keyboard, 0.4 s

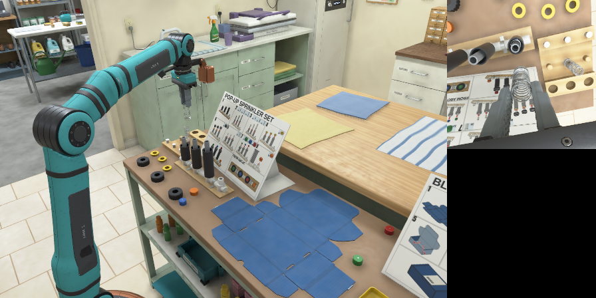R -171 514 1295, -1 100 0, -61 -1 79, 25. Base. Camera 793, -2 49 87, 100 4 0

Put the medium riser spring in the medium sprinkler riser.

> d23 f20 s70 x10
